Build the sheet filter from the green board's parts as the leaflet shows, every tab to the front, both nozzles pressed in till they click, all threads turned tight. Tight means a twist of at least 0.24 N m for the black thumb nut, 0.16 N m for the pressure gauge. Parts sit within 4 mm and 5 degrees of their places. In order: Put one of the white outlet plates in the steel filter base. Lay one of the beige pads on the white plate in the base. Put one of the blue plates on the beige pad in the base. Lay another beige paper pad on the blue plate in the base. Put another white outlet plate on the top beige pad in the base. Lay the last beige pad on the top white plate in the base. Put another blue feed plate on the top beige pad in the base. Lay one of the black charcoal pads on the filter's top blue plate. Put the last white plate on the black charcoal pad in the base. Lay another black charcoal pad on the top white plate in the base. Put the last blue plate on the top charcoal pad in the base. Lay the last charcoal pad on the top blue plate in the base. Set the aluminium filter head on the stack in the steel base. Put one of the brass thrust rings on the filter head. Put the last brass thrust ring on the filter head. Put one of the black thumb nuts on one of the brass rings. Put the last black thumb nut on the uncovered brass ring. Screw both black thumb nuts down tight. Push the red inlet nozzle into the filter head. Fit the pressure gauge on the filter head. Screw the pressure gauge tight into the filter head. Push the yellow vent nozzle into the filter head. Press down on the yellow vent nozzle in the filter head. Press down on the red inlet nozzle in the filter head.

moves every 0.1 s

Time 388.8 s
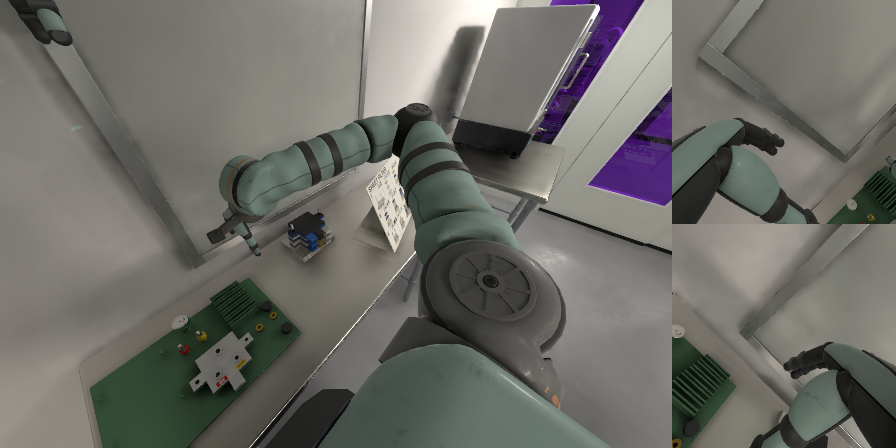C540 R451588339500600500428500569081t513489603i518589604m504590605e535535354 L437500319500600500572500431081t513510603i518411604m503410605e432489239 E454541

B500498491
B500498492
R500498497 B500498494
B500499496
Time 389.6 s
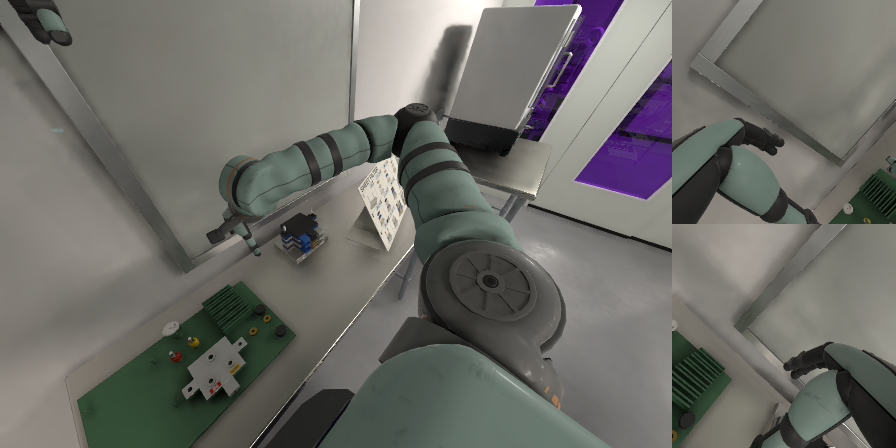C540 R451588339500600500428500569081t513489603i518589604m504590605e535535354 L437500319500600500572500431081t513510603i518411604m503410605e432489239 E454541

hold
hold
hold
hold
hold
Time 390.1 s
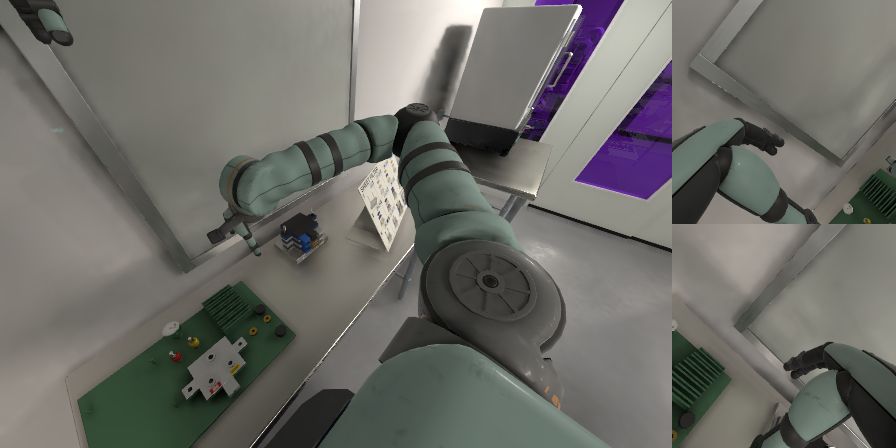C540 R451588339500600500428500569081t513489603i518589604m504590605e535535354 L437500319500600500572500431081t513510603i518411604m503410605e432489239 E454541

hold
hold
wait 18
E508501
E528504
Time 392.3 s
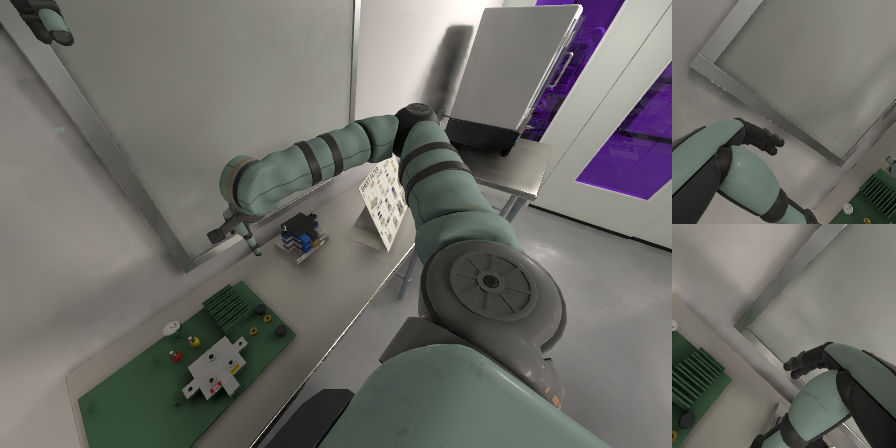C540 R452588339500600500428500570081t513489603i518589604m504590605e536535353 L438500319500600500572500430081t513510603i518411604m503410605e432489239 E455541

E558509
E590514
E618519
E639522
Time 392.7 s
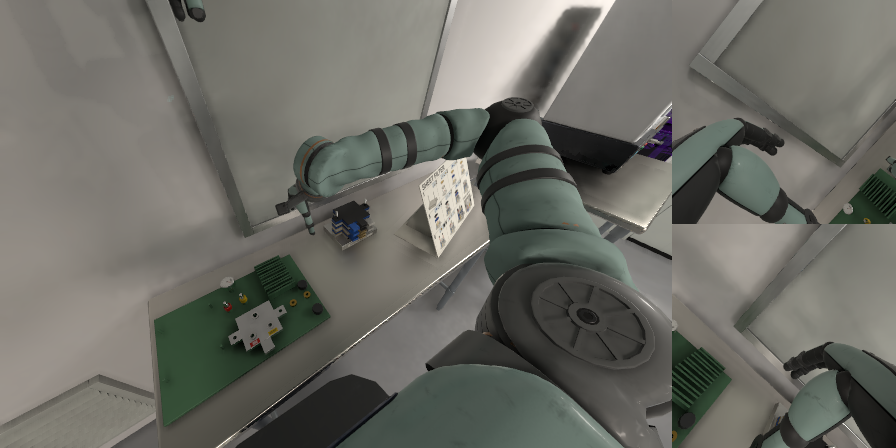C543 R490587350500600500455500590081t513489603i518589604m504590605e574534336 L470499336500600500545500411081t513510603i518411604m503410605e439488262 E474544

E650524
E652524
E643522
E626520
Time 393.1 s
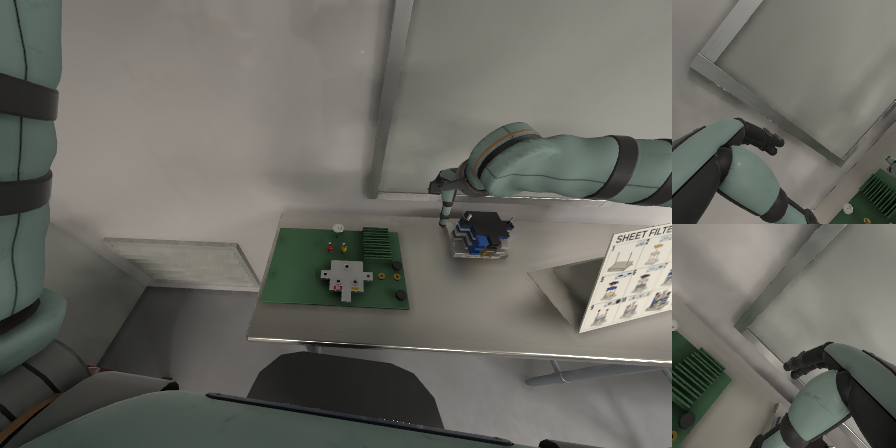C549 R564585334500600500519500598081t513489603i518589604m504590605e622532271 L540497335500600500481500402081t513510603i518411604m503410605e470486295 E511550

E599516
E566510
hold
hold
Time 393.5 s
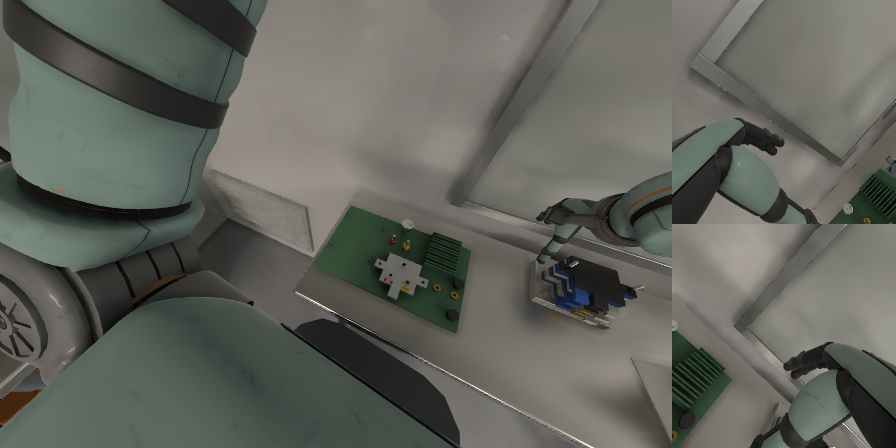C552 R595584307500600500552500585081t513489603i518589604m504590605e628531228 L573496316500600500448500415081t513510603i518411604m503410605e494485303 E532553

hold
hold
hold
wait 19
R495502501t500510501i499492501m500494500 L496504501500500499500t500495501i500505501m500506500
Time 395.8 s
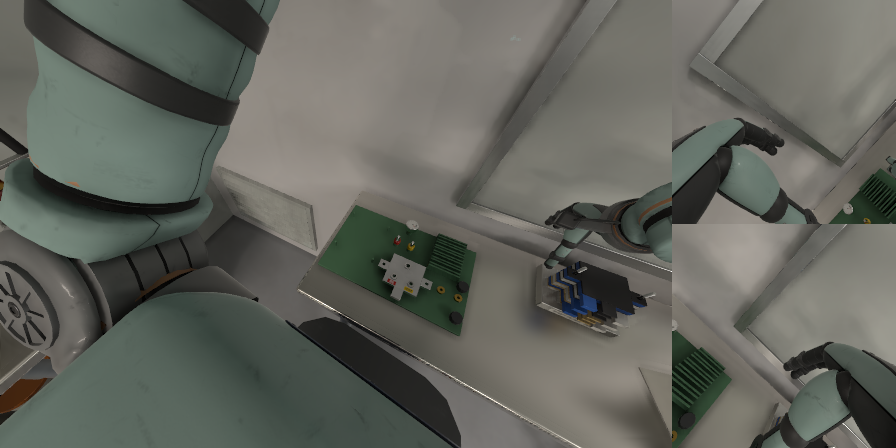C552 R596584305500600500553500585081t513489603i518589604m504590605e628531226 L574496315500600500447500415081t513510603i518411604m503410605e495485303 E533554

R490508503501499501500t500516501i499486501m500489500 L493511502499500498500t500489501i500511501m500511500
R485522506502499502500t500515501i500486501m500488500 L489526505498499497500t500489501i500512501m500512500
R480536508502499503500t500511500i500489500m500488500 L486541507498499497500t500488500i500512500m500512500
R479542508502499503500i500496500m500489500 L485548507498500497500t500494500i500502500m500503500
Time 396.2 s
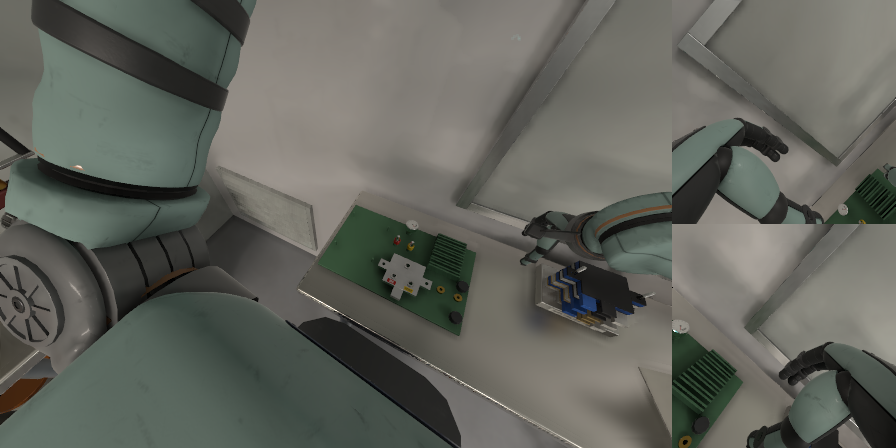C552 R591594308497600502552500585058t513505605i518574606m504577605e628538231 L571508317504600498447501415062t513498605i518424606m503423605e487487313 E533554

R480543508502499503500i500496500m500495500 L485550507497500496500t500491500i500505500m500503500
R481544507503499503500i500500499m499500500 L486550506497499496500t500498500i500501500m500502500
R481544505503499503500t500506500i500497500m500500499 L486549505497499497500t500497500i500504500m500505500
R482544505503498503500t500501500i500499500m500498500 L487549504497500497500i500501500m500501500
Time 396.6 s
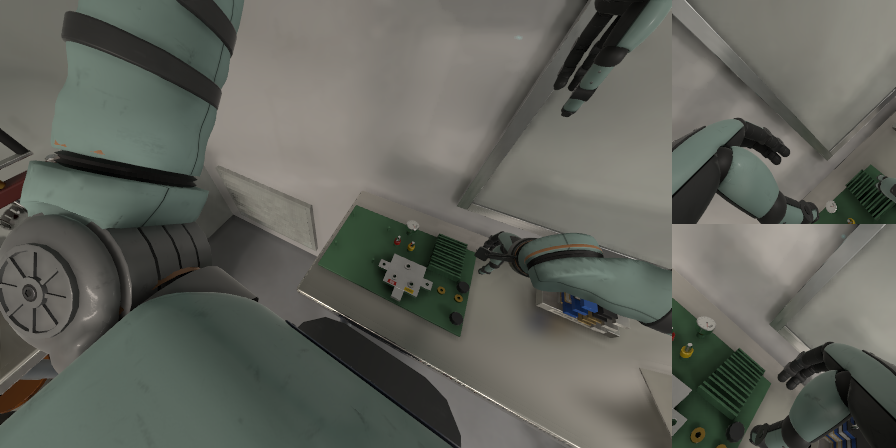C552 R583614311493600505551500586050t513509604i518571605m503573605e626553237 L566531319510599495448501415053t513493605i518428606m504427605e478493325 E533554

R482544505503498503500t500504500i500496500 L487549504498500496500t501485498i500509499m500504499
R483544506502499502500t500498500i500499500e489533510 L487549505498499496500t500499500i500501500m500502500
R483544506502499502500i500501500m500499500 L487549506497499497500t500493500i500505500m500504500
R483545506502499503500 L487550506497500497500t499506500i500498500m500501500e492530521
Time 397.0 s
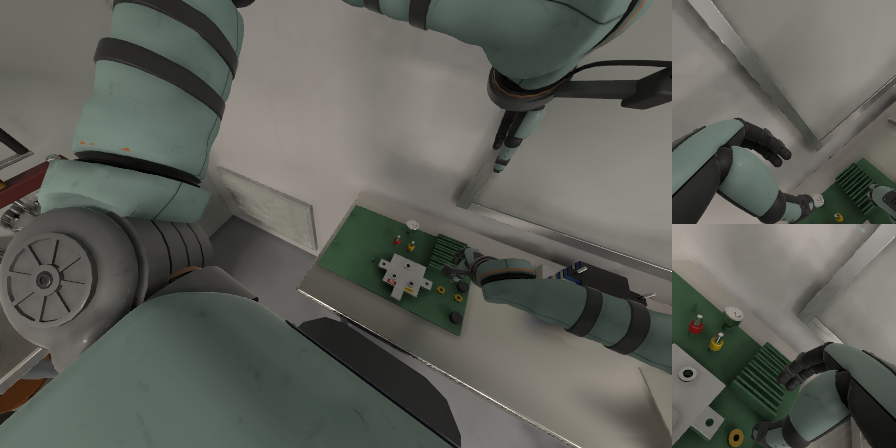C552 R576632314489599507549499587046t513511605i518568605m504570605e621569242 L562551321515599492449501414042t513486604i518432605m504430605e473503334 E533554

R485543506502499502500i500501500 L487549506498500496500e492532520
R490532503502499501500 L487550506498499496500e493532517
R494518501502500501500 L487550505498499497500e493534516
R497508499 L488549504498500497500
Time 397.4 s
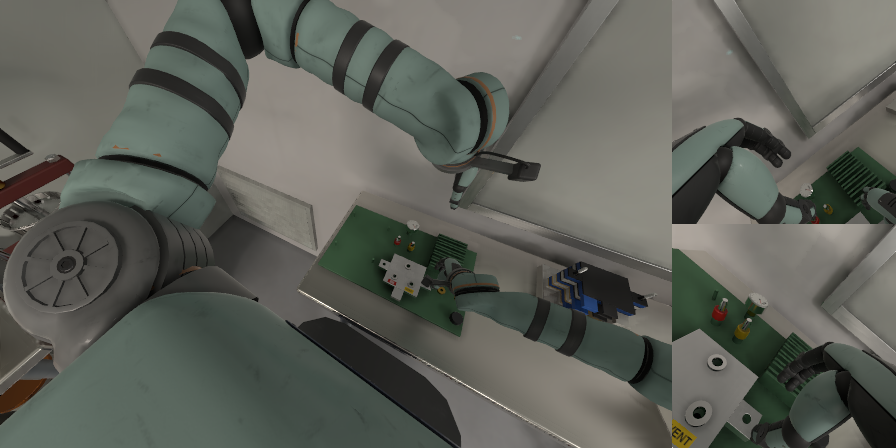C552 R571649316486599509548499588048t513509604i518570605m504570605e616579243 L556576324521597489449501414047t513490604i518431605m504431605e470517342 E533554

L488549504498500496500
L488550505498499496500
L488550506498499497500
L488550506498499497500
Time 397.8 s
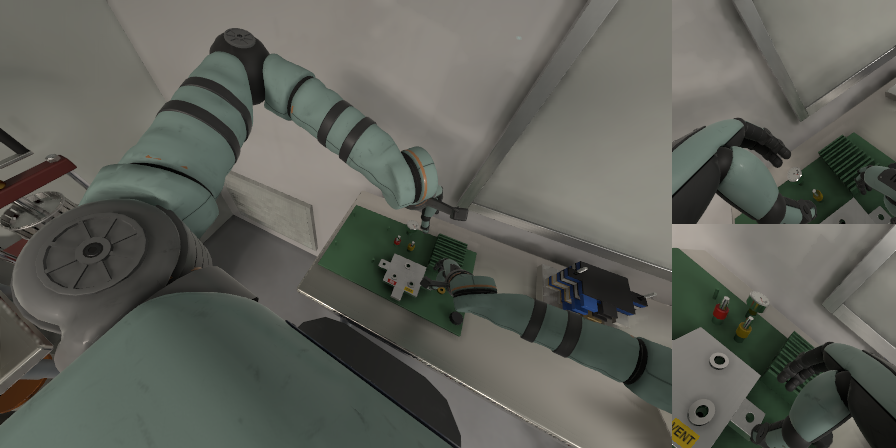C552 R571650316486599509548499587048t513509604i518570605m504570605e616580243 L551599327526595486450501413047t512491604i518431605m504431605e465535347 E533554

L488550505499499496500
L488550505499500496500e486541502
L488549505498500496500e486538499
L488550504498499496500e486539497
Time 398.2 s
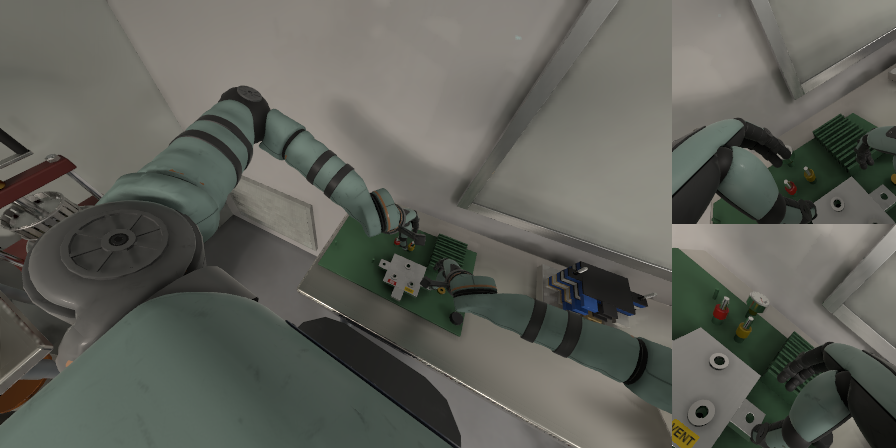C552 R571650316486599509549499587048t513509604i518570605m504570605e616580243 L546622330531593483451501413047t512491604i518431605m504431605e460553348 E533554

L488550504499499496500e487538495
L489550505499499496500e488537493
L490547505498499496500
L492535503
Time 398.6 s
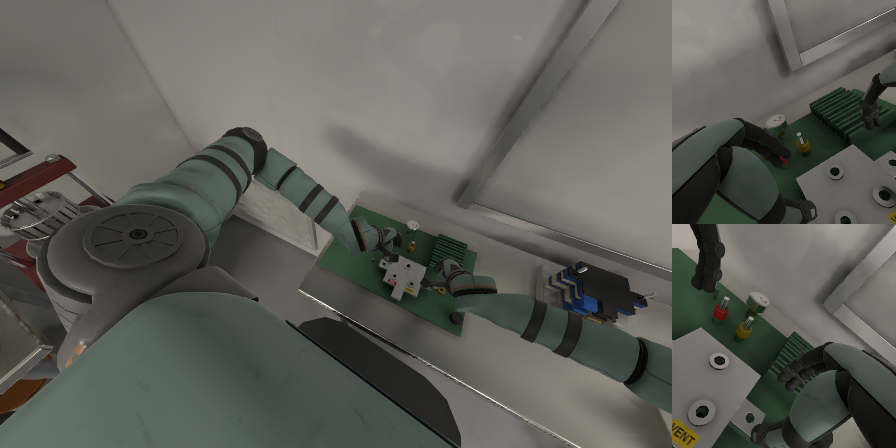C552 R571650316486599509548499587048t513509604i518570605m504570605e616580243 L542644332537591481452501412047t512491604i518431605m504431605e454569345 E533554

L495521502
L499509501500500499500
R500499499
L500498499
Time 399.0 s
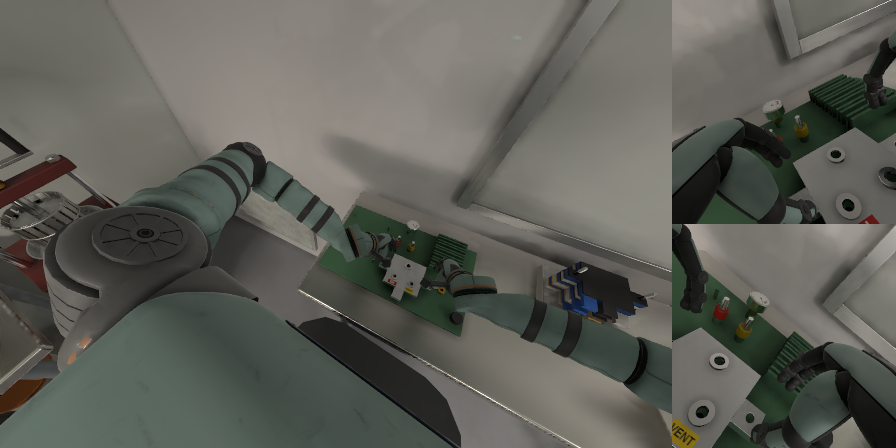C552 R571650316486599509549499587048t513509604i518570605m504570605e616580243 L541650332538590480452501412047t512491604i518431605m504431605e453574344 E533554

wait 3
R500499499 L500498499
L500497499
hold
hold
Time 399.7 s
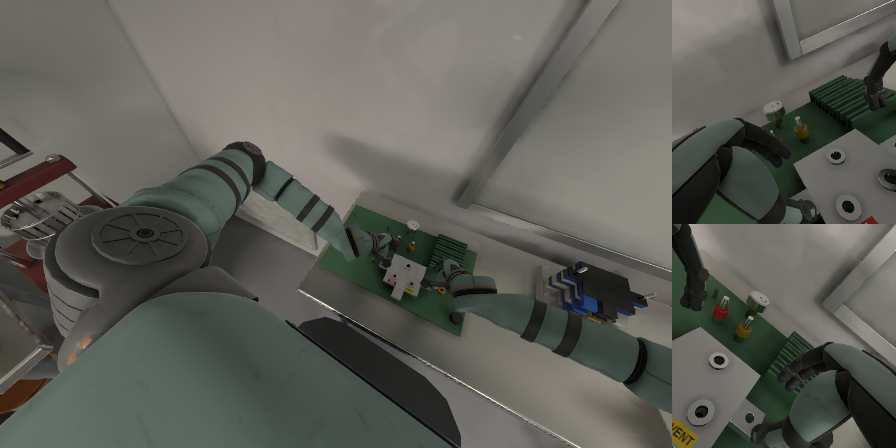C552 R571650316486599509548499587048t513509604i518570605m504570605e616580243 L541650332538590480452501412047t512491604i518431605m504431605e453574344 E533554

R500499499
hold
R499501498 L498501498
R497505498500499500500 L496504498
R495509498 L494509498501500500500
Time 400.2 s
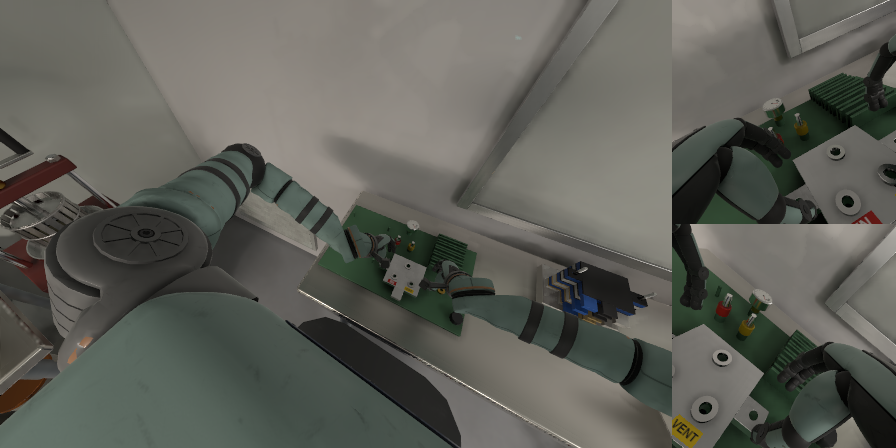C552 R570652315486599509548499588048t513509604i518570605m504570605e615581243 L540651332538591481452501412047t512491604i518431605m504431605e452575343 E533554

R494513497 L493513498e500508497
R495515498499500500500 L495515498
R498515499 L498515498
R500512499 L499512499
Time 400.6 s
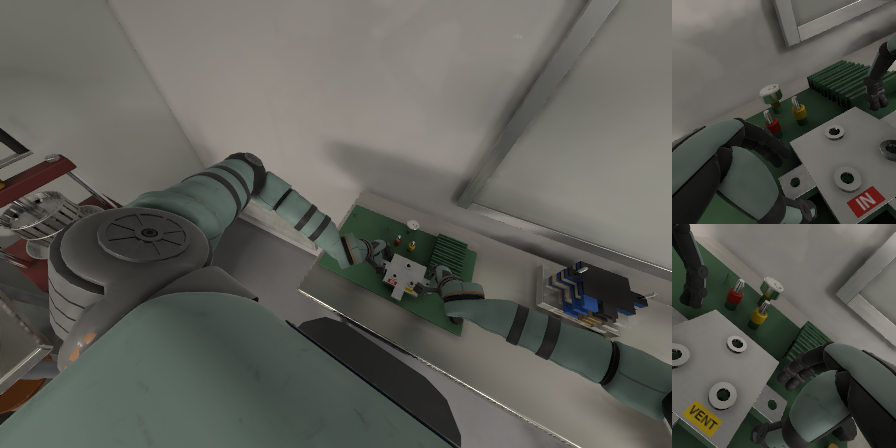C552 R569659315486599508548500588048t513509604i518570605m504570605e613585243 L538658332538591481452502412047t512491604i518431605m504431605e452579342 E533554

R500507499 L500507499
R499503499 L500503499
hold
L499499499
Rt500503500i500497500m500497500 Lt500496500i500503500m500502500
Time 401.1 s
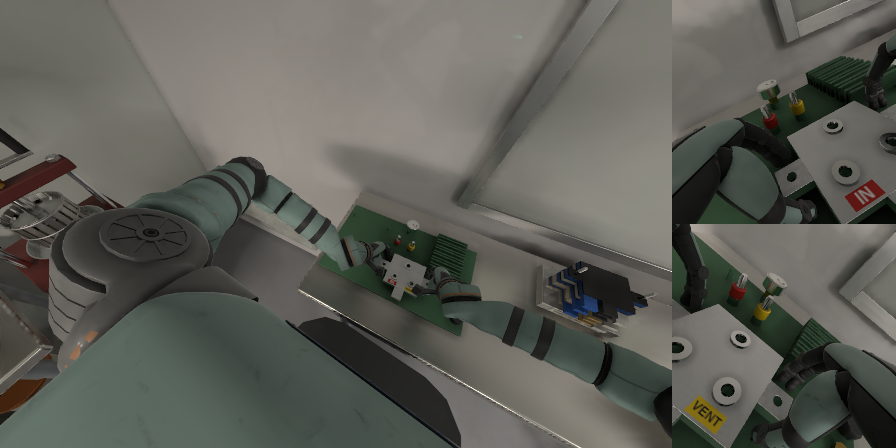C552 R569661315486599508548500588048t513509604i518570605m504570605e612586243 L538660332538591481452502412047t512491604i518431605m504431605e452581341 E533554

Rt500505500i500495500m500495500 Lt500494500i500505500m500505500
Ri500495500m500495500 Li500505500
Rt500504500i500495500m500495500 Lt500496500i500505500m500505500
Rt500504500i500495500m500495500 Lt500496500i500505500m500504500
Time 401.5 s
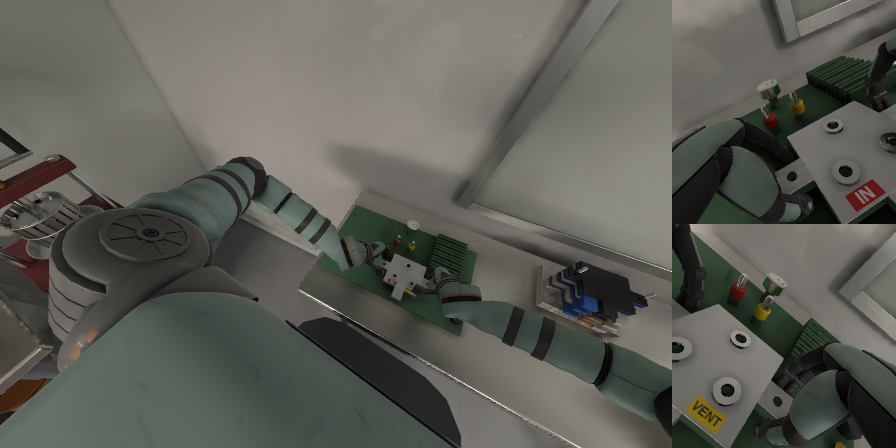C552 R569661315486599508548500588037t513514605i518564605m504564605e612586243 L538660332538591481452502412036t513485604i518437605m504436605e452581341 E533554

Rt500504500i500495500m500495500 Li500505500m500504500
Rt500504500i500495500m500495500 Lt500497500i500505500m500504500
Rt500504500i500495500m500495500 Lt500497500i500505500m500504500
Rt500504500i500495500m500495500 Lt500497500i500505500m500504500
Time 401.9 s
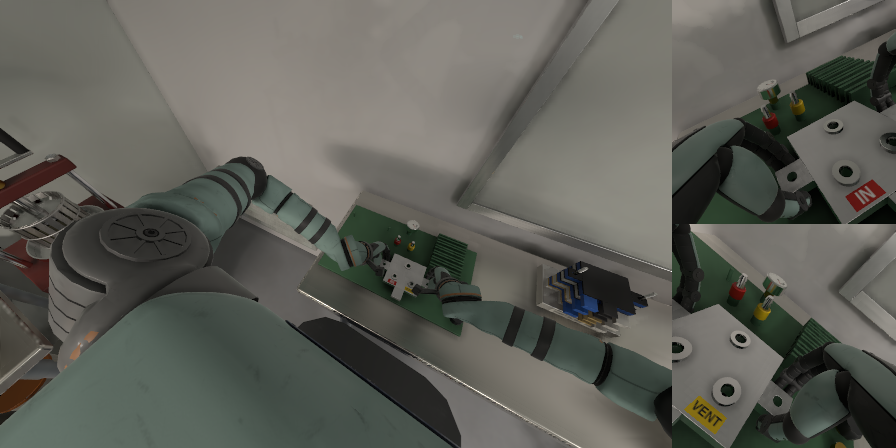C552 R569661315486599508548500588027t513519605i518558605m504558605e612586243 L538660332538591481452502412027t513482604i518442605m504441605e452581341 E533554

Rt500504500i500495500m500495500 Lt500497500i501500500m500504500
Rt500503499i500498499m500499499 Lt500499501i500499500m500504501
R500499498t500511497i500494498m500497498 Lt500501500i500502499m500499500
Rt501518495i500489497m500495498 Lt501493499i499507499m500502499
Rt501520494i500487496m500493498 Lt501484496i499512497m500504498
Lt502479494i499514496m500507498
